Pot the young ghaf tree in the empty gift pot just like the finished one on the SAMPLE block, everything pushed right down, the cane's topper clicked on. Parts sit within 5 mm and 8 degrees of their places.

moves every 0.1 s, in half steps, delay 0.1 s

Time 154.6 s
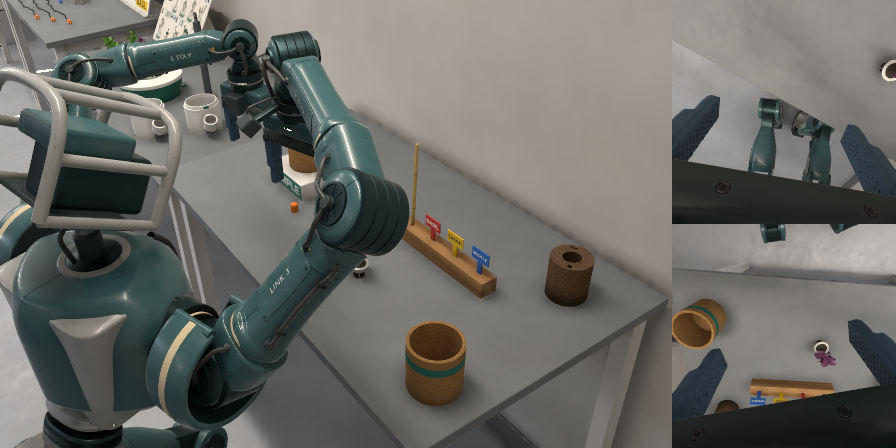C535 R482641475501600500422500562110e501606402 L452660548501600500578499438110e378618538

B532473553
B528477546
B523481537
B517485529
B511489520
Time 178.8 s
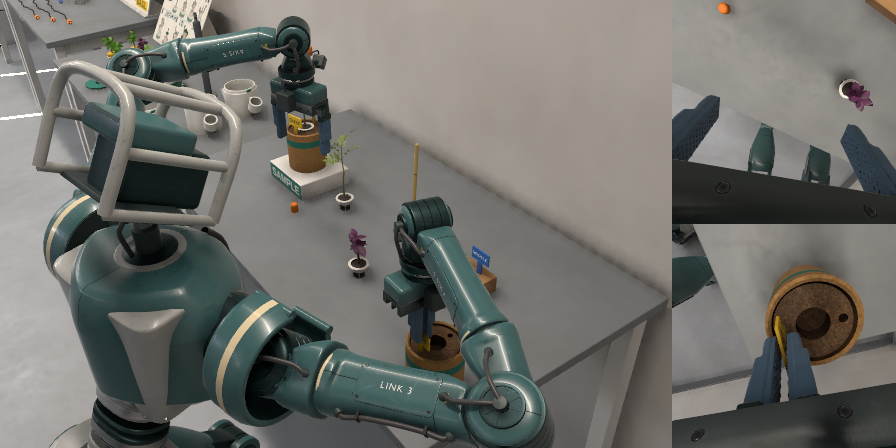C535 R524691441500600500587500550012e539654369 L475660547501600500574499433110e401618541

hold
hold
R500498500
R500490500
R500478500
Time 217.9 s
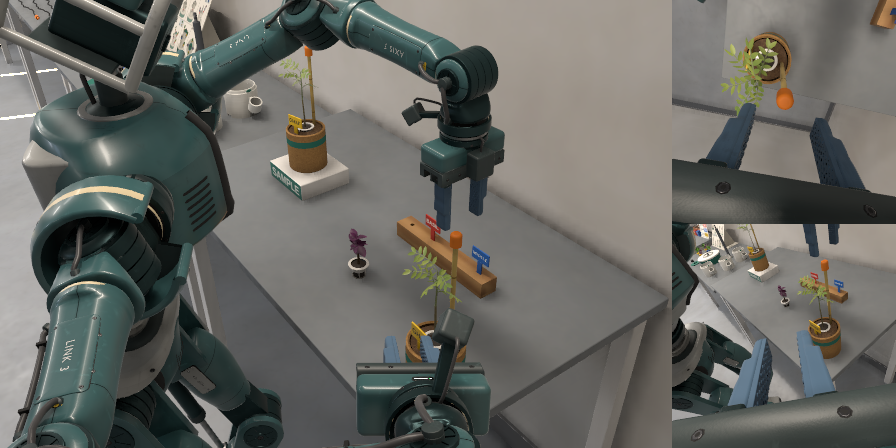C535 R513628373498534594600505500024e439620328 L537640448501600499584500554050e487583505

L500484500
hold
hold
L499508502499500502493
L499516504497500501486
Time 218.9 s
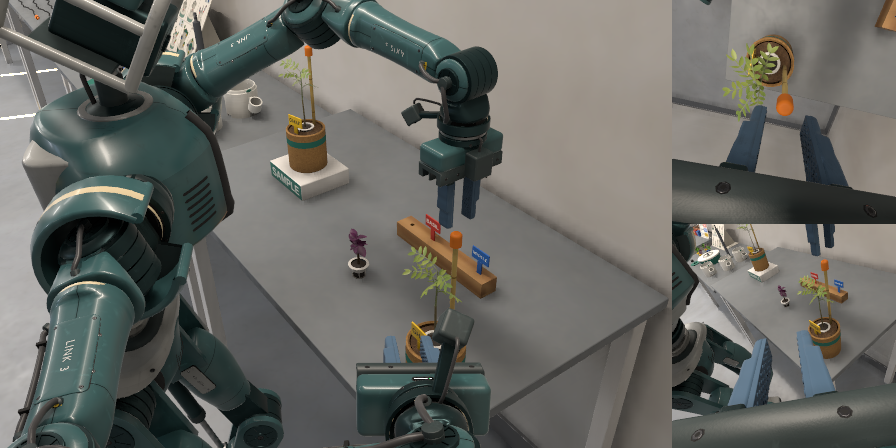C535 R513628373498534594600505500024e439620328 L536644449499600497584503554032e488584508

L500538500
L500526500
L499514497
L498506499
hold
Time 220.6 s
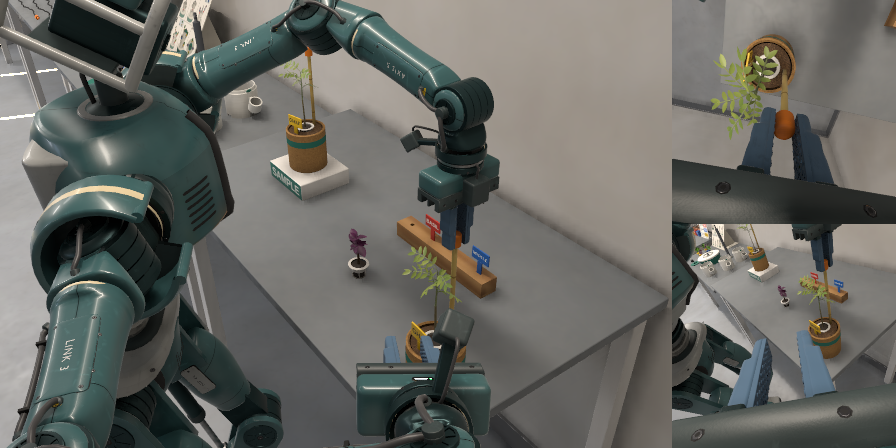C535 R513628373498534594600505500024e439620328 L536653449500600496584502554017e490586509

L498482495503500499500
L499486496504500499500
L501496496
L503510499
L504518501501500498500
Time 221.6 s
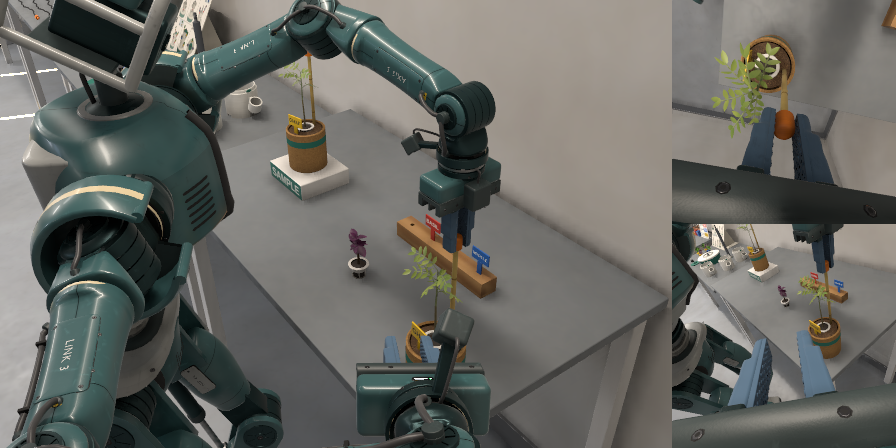C535 R513628373498534594600505500024e439620328 L536653448500600499584501554017e490587506

hold
hold
L499504502500500500500
L499502502
L500502500500500500510
L500502500500500500503
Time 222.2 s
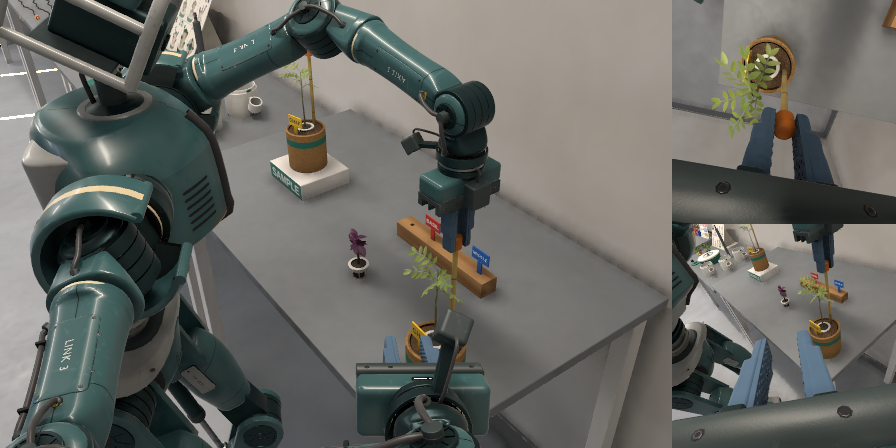C535 R513628373498534594600505500024e439620328 L536653448500600499584501554017e490587506

L500500500
hold
L500498500500500500507
hold
hold
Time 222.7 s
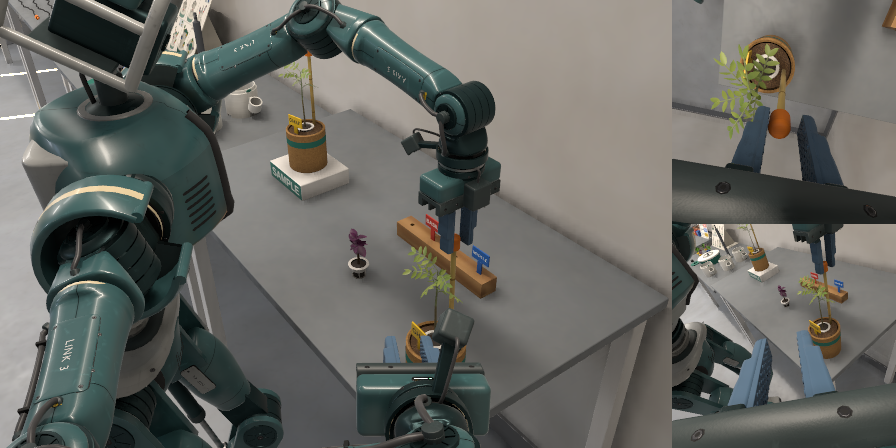C535 R513628373498534594600505500024e439620328 L536653448500600499584501554027e490587507

hold
hold
L500494500
L500484500500500500510
L500466500
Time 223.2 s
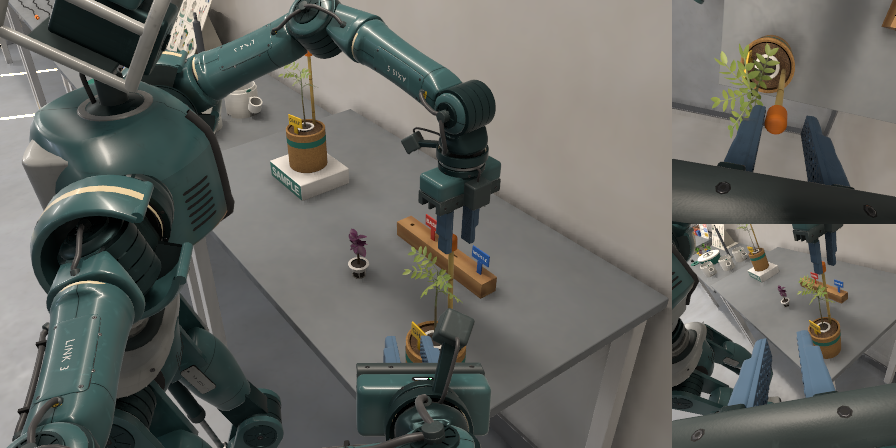C535 R513628373498534594600505500024e439620328 L536653448500600499584501554038e490587506

L500452500502500501507
L502440501
L500438500500500500500
L500450500
L499470502
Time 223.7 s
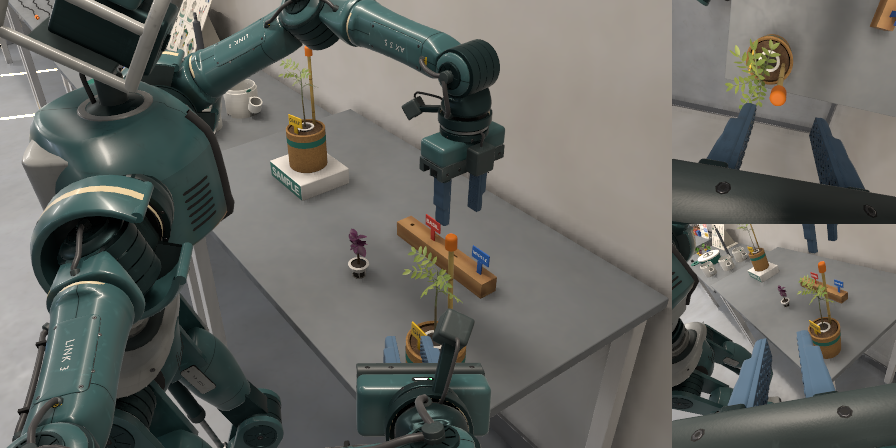C535 R513628373498534594600505500024e439620328 L536638448500600499584501554050e487583505

L500484500
hold
hold
hold
L498508499501500498494
L494518500501500498487
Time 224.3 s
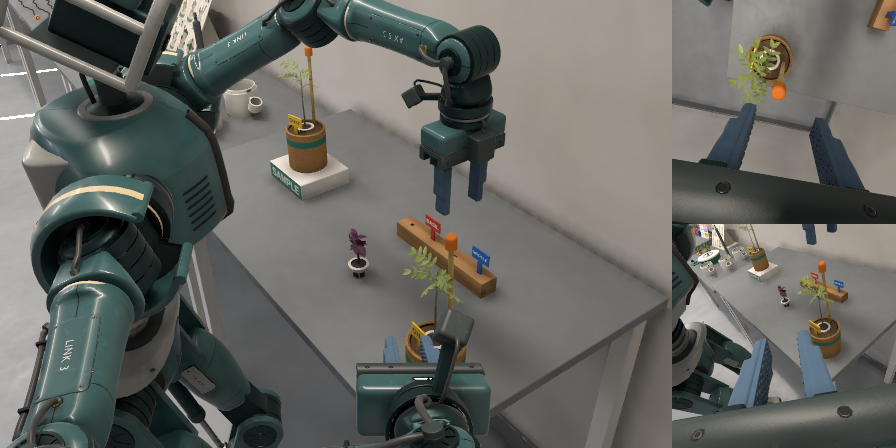C535 R513628373498534594600505500024e439620328 L536635448500600499584501554050e487582505

L490528499499500497500e497494509
L490538499499500496492
L492546497
L496550499
L500548500
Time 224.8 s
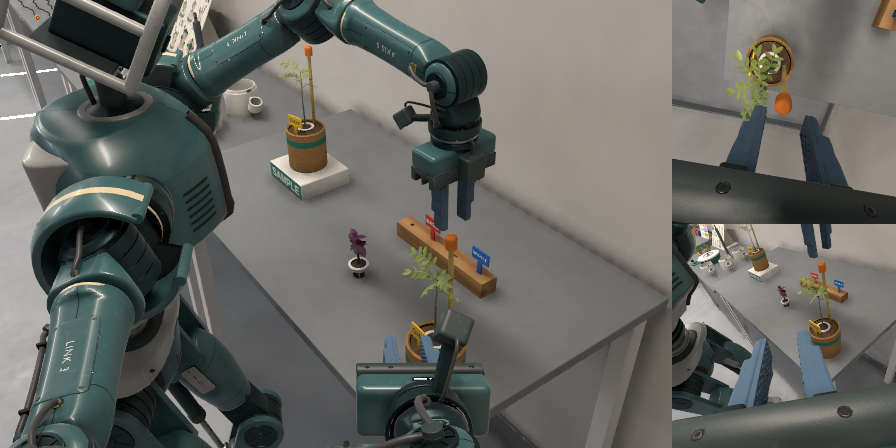C535 R513628373498534594600505500024e439620328 L534644448502600499584498554032e487582507

L502540501
L500526500
L498516499
hold
hold
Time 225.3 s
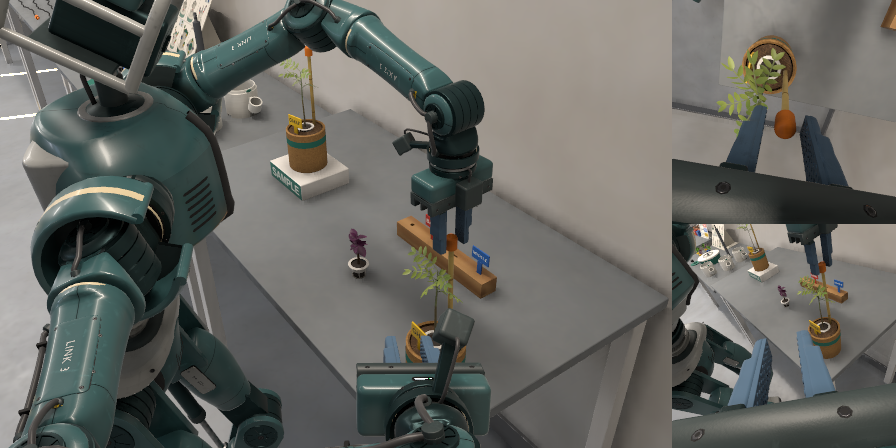C535 R513628373498534594600505500024e439620328 L534653448502600499584498554032e489585507

hold
L500500500500500500468
hold
hold
hold
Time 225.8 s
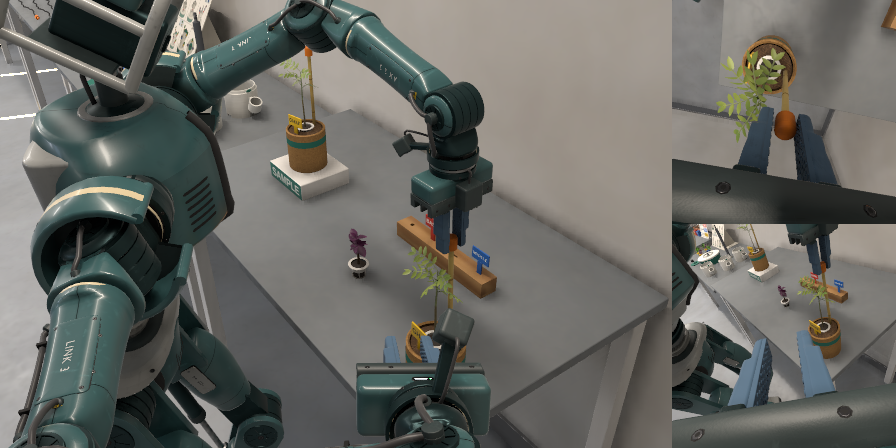C535 R513628373498534594600505500024e439620328 L534653448502600499584498554018e489585507

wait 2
L502500501
hold
L503500499
L504500499501500503500
L507500498
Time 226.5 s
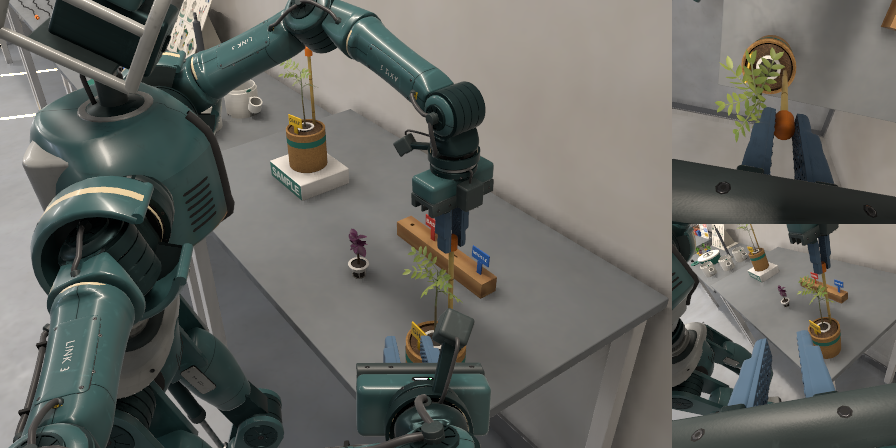C535 R513628373498534594600505500024e439620328 L534653448502600499584499554017e489585507

L507500498501500503500
L506500500
L506500500499500502500
L504500499
L504500499
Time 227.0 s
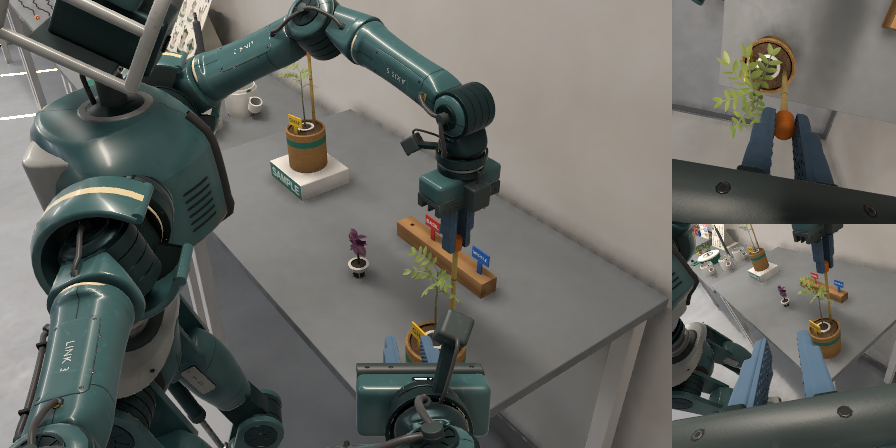C535 R513628373498534594600505500024e439620328 L536653447499600500584501554017e490588505

L503500499502500501500
hold
hold
hold
hold
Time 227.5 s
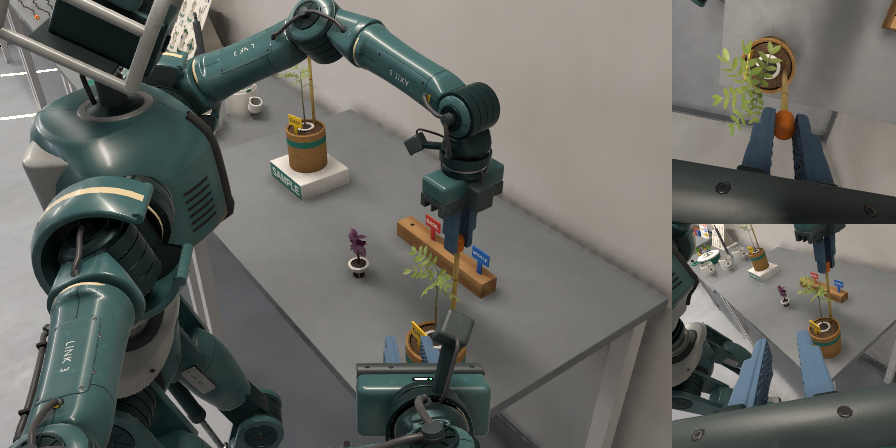C535 R513628373498534594600505500024e439620328 L537653447498600500584501554017e490588504

L501500503
hold
hold
L502500501499500497500
hold
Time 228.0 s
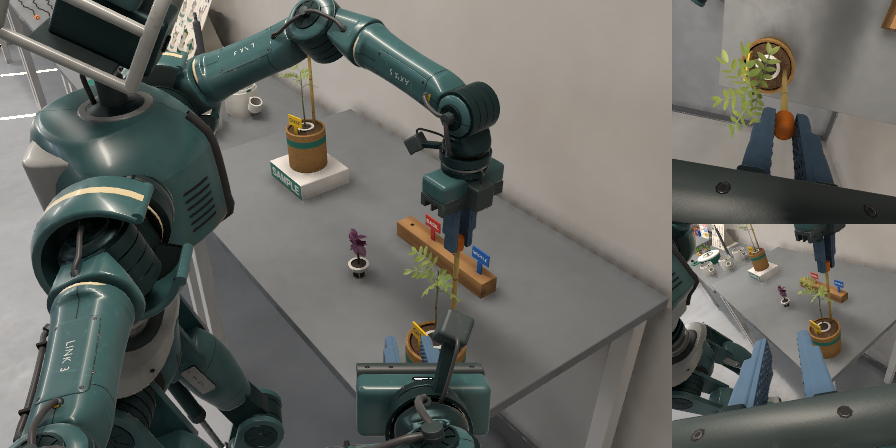C535 R513628373498534594600505500024e439620328 L537653447499600500584501554017e490588505

L501500503
hold
L502500501
hold
hold
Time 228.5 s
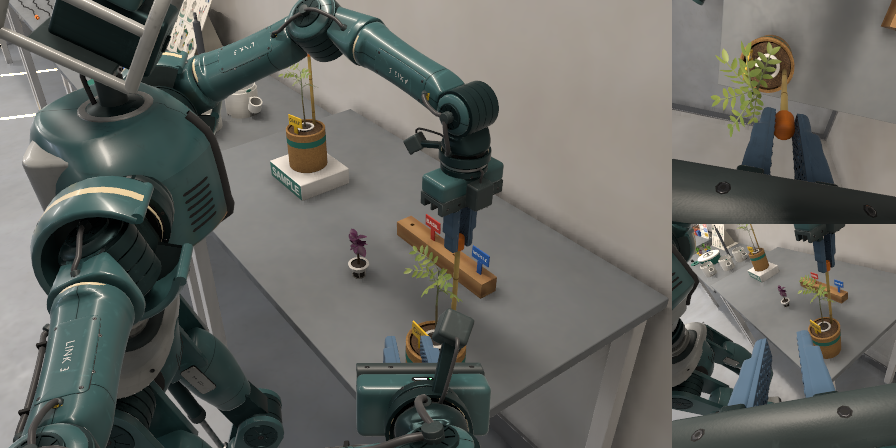C535 R513628373498534594600505500024e439620328 L537653448499600499584501554017e490588505

hold
L500498500
hold
L498498499501500498500
L496498499
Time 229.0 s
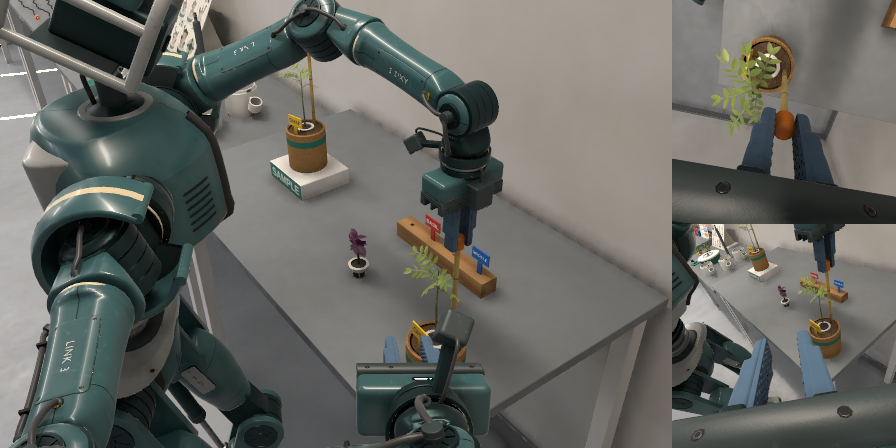C535 R513628373498534594600505500024e439620328 L537653448499600499584501554017e490588505

L496498499501500498500
L496500499
L496500499503500499500
L498502499
L498504499
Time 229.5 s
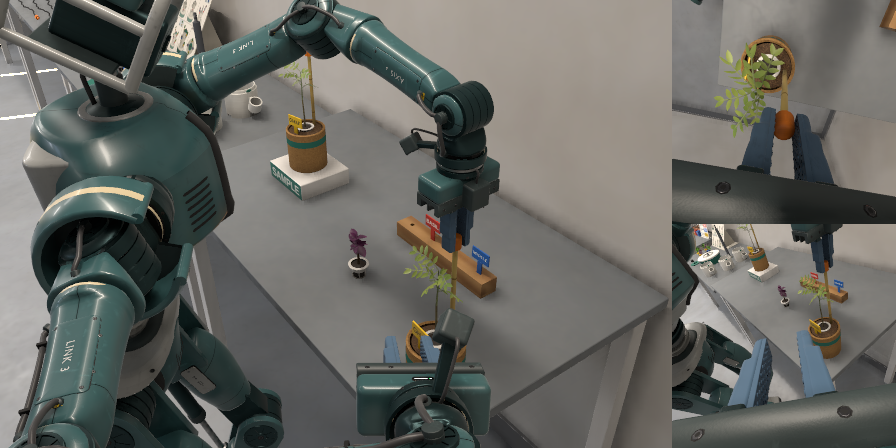C535 R513628373498534594600505500024e439620328 L536653447501600501584499554017e489587505

hold
L500504500
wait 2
L500502500
L500500500
L500498500
L498496499
hold
L498500499
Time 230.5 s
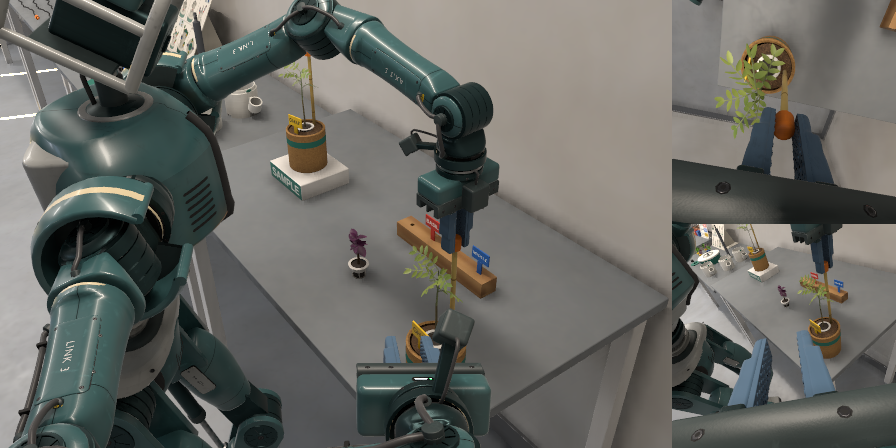C535 R513628373498534594600505500024e439620328 L536653447501600501584499554017e489587505

hold
L500504500
L500504500
L500504500
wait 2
L500502500497500501510
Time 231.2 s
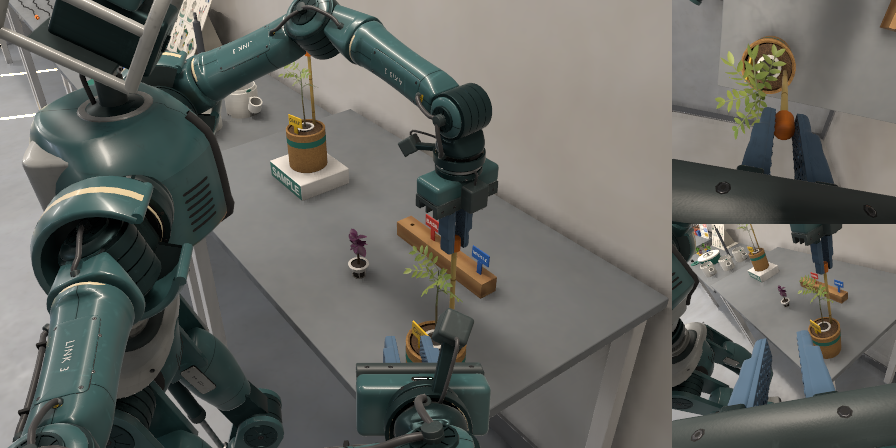C535 R513628373498534594600505500024e439620328 L535653447501600501584499554017e489587505

L500502500497500501503
L500500500500500500500
hold
L500498500500500500514
L500500500
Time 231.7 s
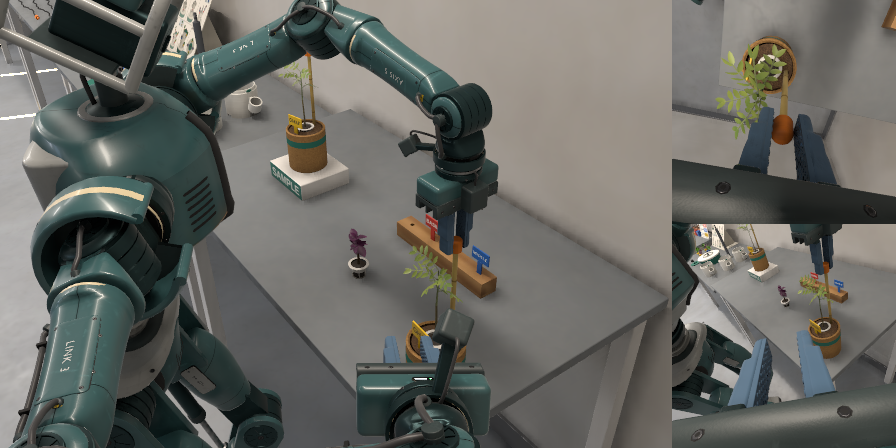C535 R513628373498534594600505500024e439620328 L535653447500600500584500554020e489587505

hold
hold
L500496500
L500490500
L500474500500500500510
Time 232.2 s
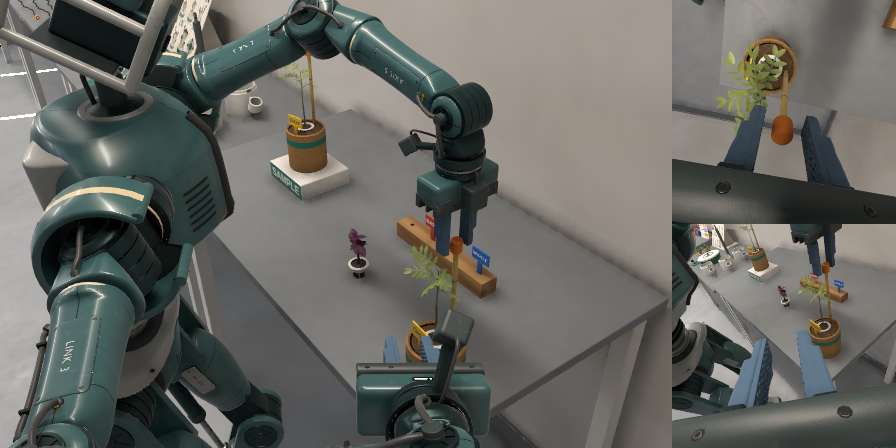C535 R513628373498534594600505500024e439620328 L535653447500600500584500554034e489587505

L500460500
L500446500500500500511
L500438500
L498444499
L500460500
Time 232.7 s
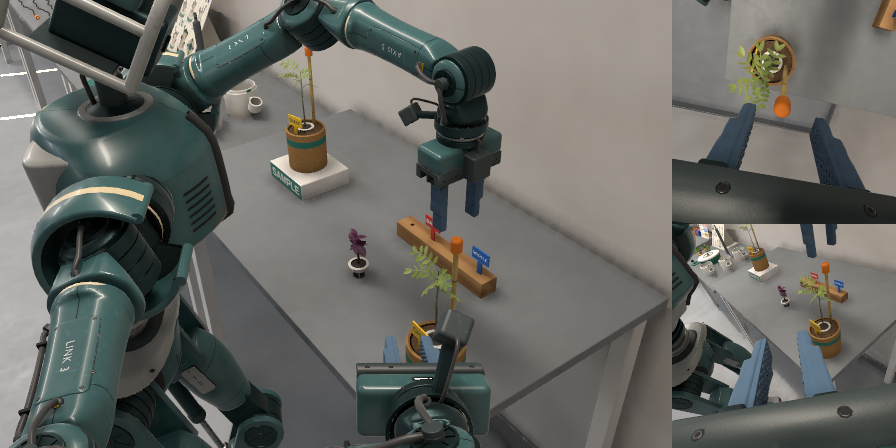C535 R513628373498534594600505500024e439620328 L535640447500600500584500554050e487583505

L500476500
hold
L500498500
L500500500
hold
L500502500500496500497
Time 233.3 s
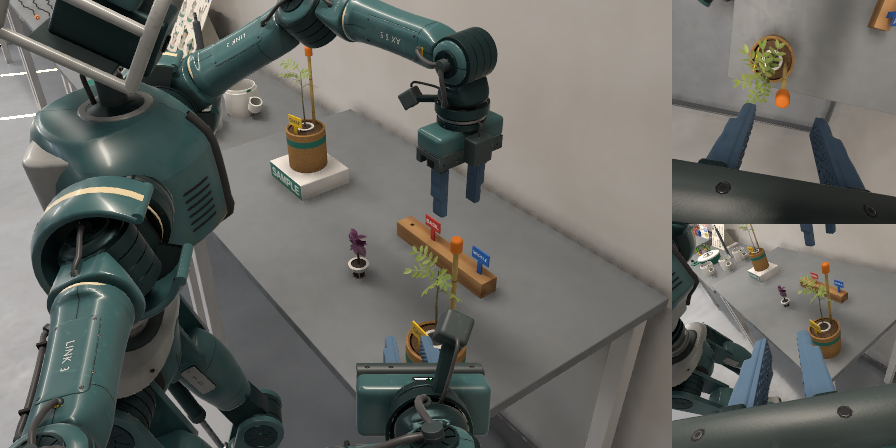C535 R513628373498534594600505500024e439620328 L535635447500600500584500554050e486582504

L500502500501488498500e496492494
L501504498501476498497
L501504496501462498500
L501508496501454498500
L501508496501448498500
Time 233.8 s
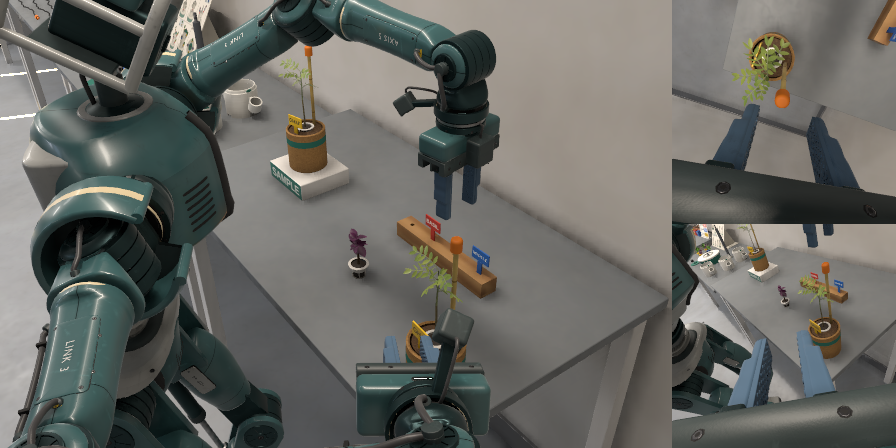C535 R513628373498534594600505500024e439620328 L535636447501600501573499568044e485581503

L501508498501448498500
L501508496501450498500e503504497
L499508496500458500500e504508499
L501506498500470500500
L500502500500482500500
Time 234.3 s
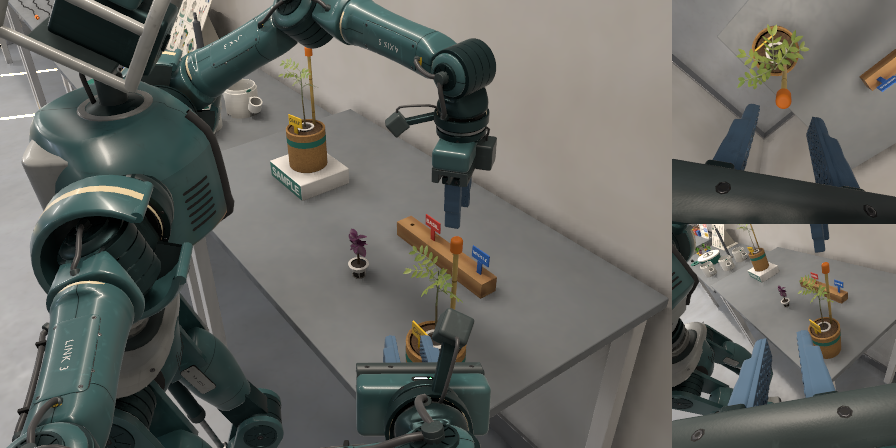C535 R513628373498534594600505500024e439620328 L536638446502600502535498594044e485581501

hold
L500500500
hold
hold
L500508500500500500493
L500520500502500501488
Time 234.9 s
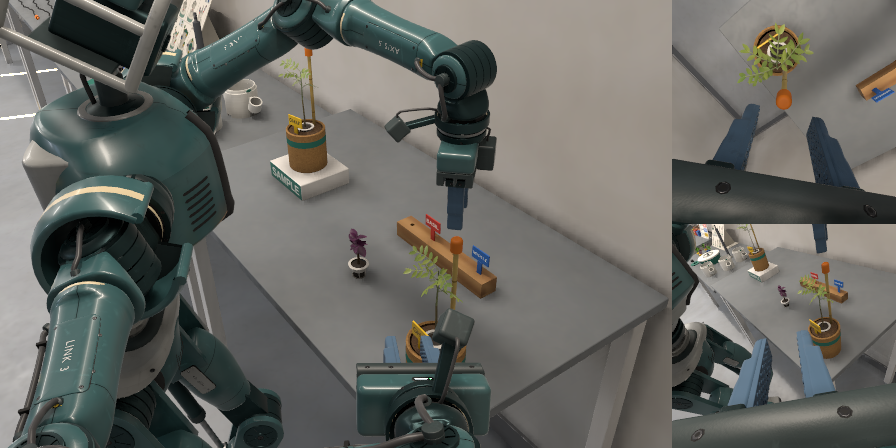C535 R513628373498534594600505500024e439620328 L536639446501600502528498596044e485581501

L502536501
L501548498e516524510
L500550500e517526512
L502544501
L502530501
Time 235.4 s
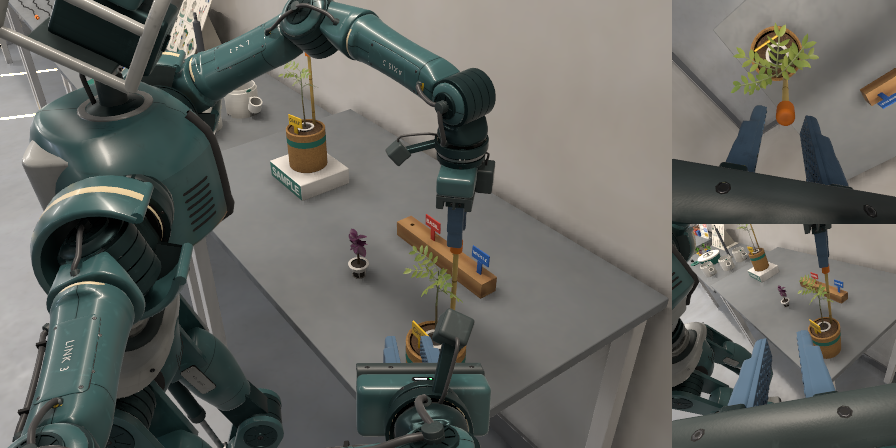C535 R513628373498534594600505500024e439620328 L536649446501600503528497596032e488586502

L500518500
hold
L500502500
hold
hold
L500500500500500500468
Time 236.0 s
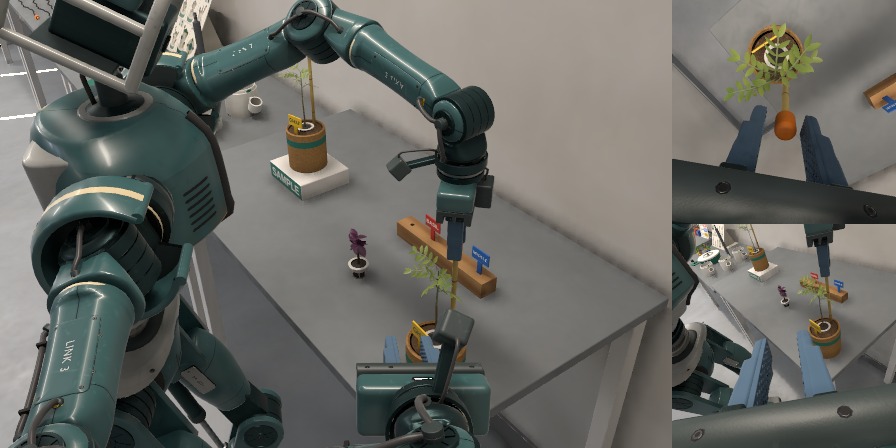C535 R513628373498534594600505500024e439620328 L536653446501600503528497596032e489588502

hold
hold
hold
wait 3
L500498500
L500496500
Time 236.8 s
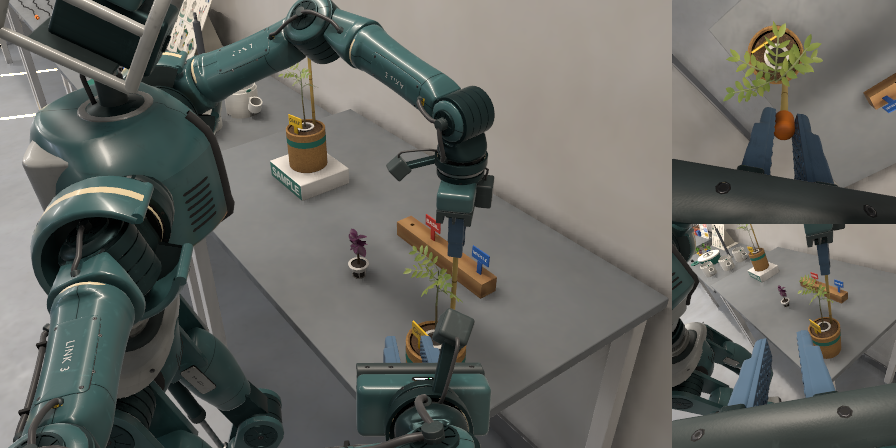C535 R513628373498534594600505500024e439620328 L536653446501600503528497596017e489588502

L500496500498500499500
L499496502
L501498503
L501500503497500501500
L501500504
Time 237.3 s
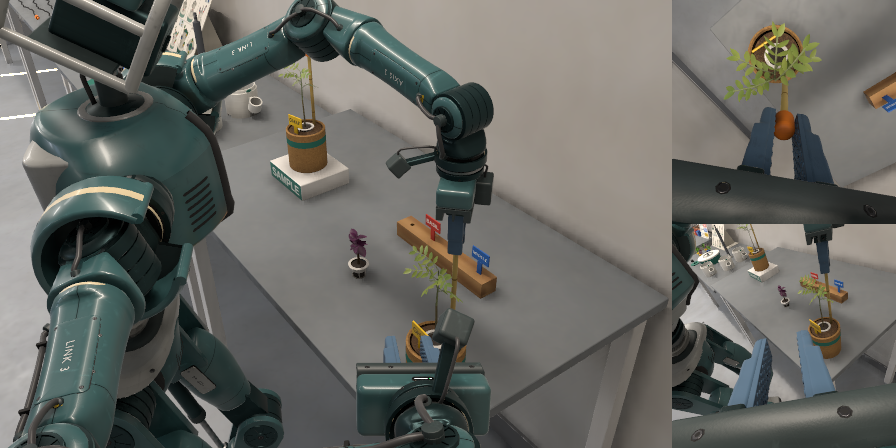C535 R513628373498534594600505500024e439620328 L536652446501600502528498596017e489587503

L499502504
L499502502
L500504500
L500506500
hold
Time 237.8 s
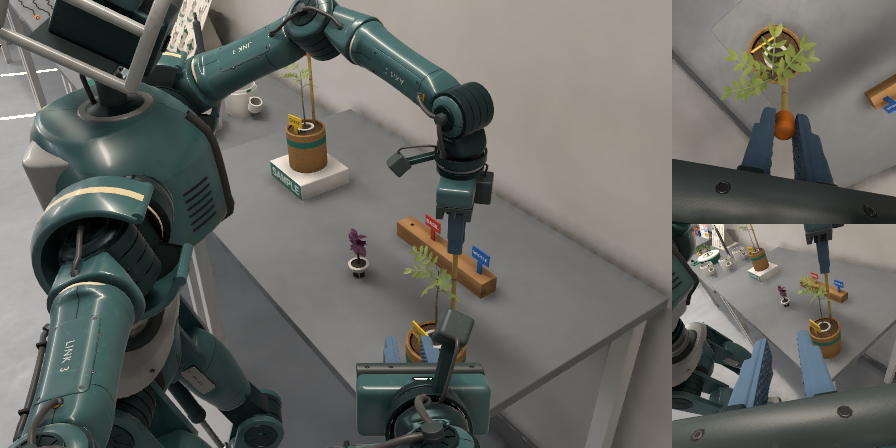C535 R513628373498534594600505500024e439620328 L536653447501600501528499596017e489587504

L500502500498500499500
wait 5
L500500500
L500498500
L500496500
hold
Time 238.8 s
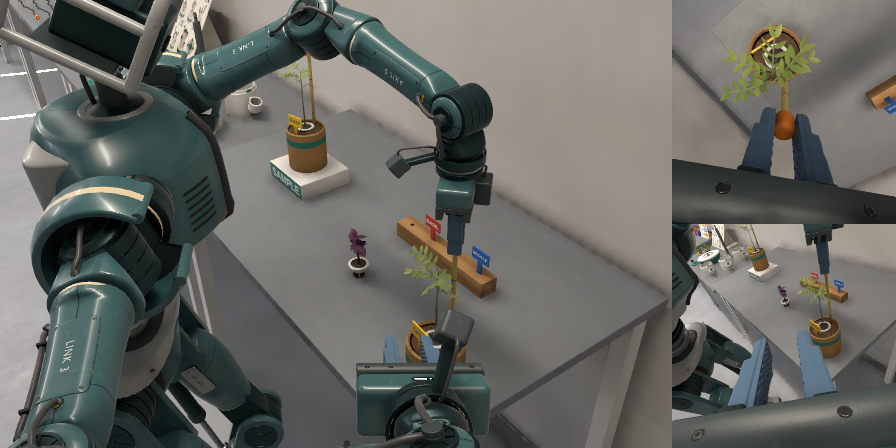C535 R513628373498534594600505500024e439620328 L536653447501600500528499596017e489587505

hold
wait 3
L500502500
L500504500
L500504500
L500504500
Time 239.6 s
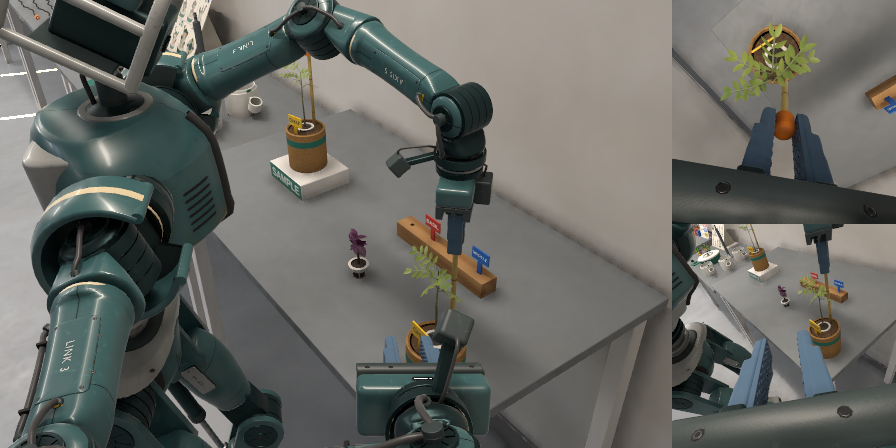C535 R513628373498534594600505500024e439620328 L536653447501600500528500596017e489587505

hold
hold
L501502498500500500510
L501502498500500500503
hold
hold
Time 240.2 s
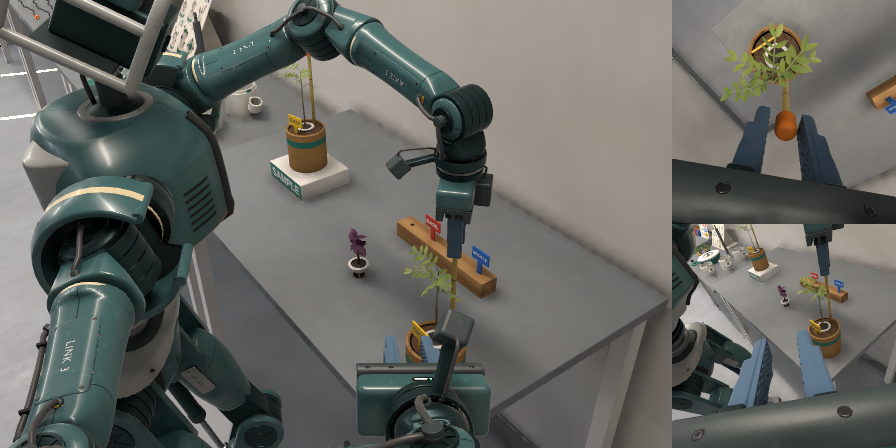C535 R513628373498534594600505500024e439620328 L536654447501600500528499596021e489587505

L500500500500500500514
hold
hold
hold
L500496500
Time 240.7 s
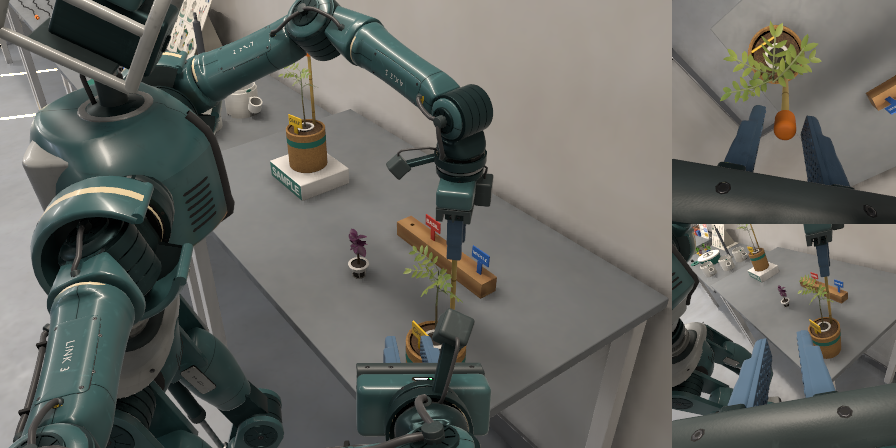C535 R513628373498534594600505500024e439620328 L536654447501600500528499596034e489587505

L500488500
L500474500500500500510
L499460502
L500446500500500500513
L500438500
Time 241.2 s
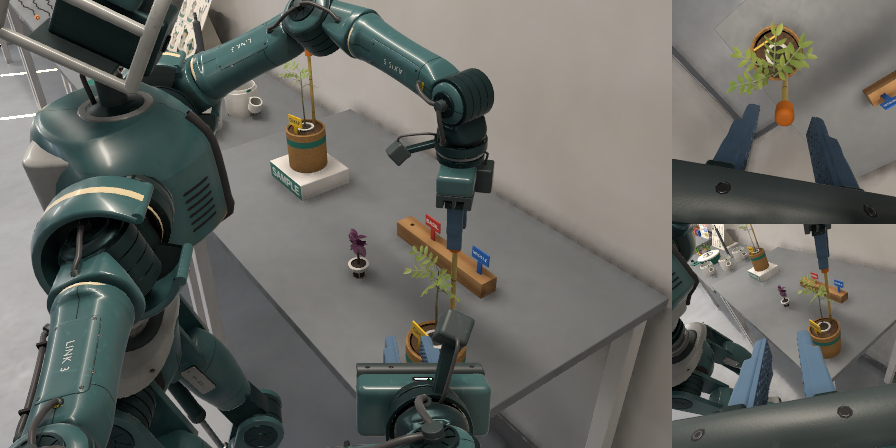C535 R513628373498534594600505500024e439620328 L536647447501600500528500596048e488585505

L498444499
L498460499
L498476499
L500490500
hold
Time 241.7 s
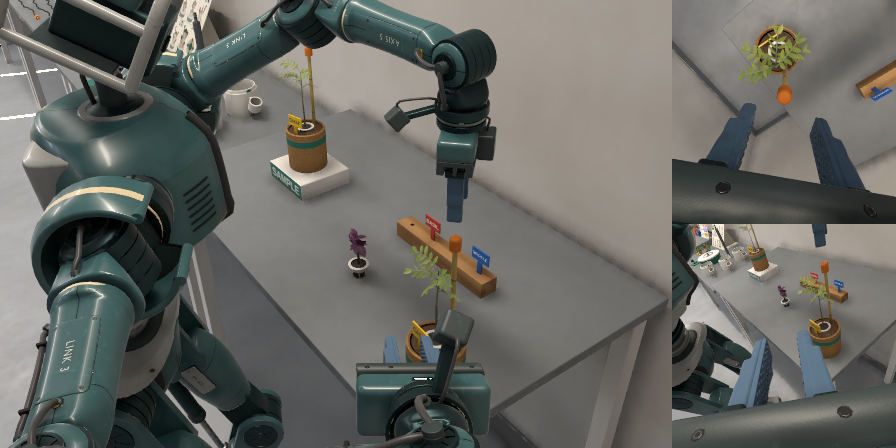C535 R513628373498534594600505500024e439620328 L536636447501600500528500596050e486582504

hold
hold
hold
hold
hold
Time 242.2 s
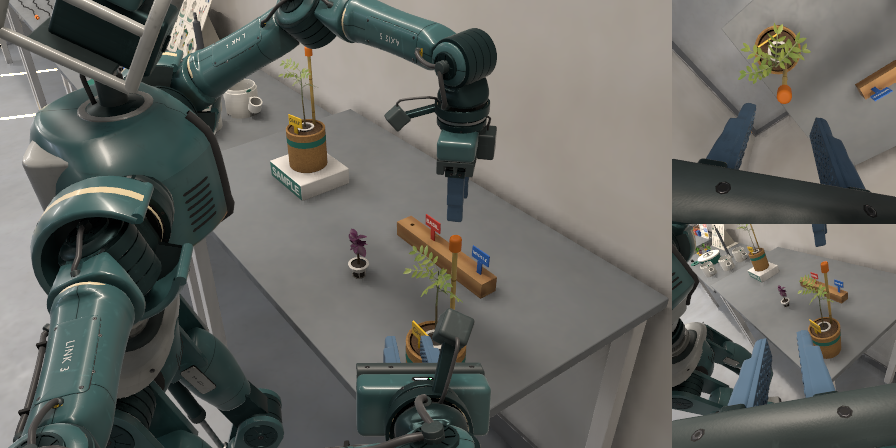C535 R513628373498534594600505500024e439620328 L536636447501600500528500596050e486582503

hold
hold
hold
hold
hold
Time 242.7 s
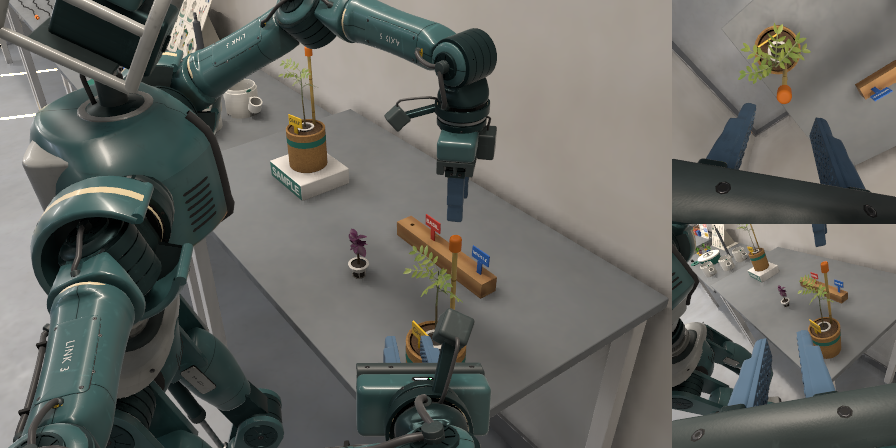C535 R513628373498534594600505500024e439620328 L536636447501600500528500596050e486582503

done
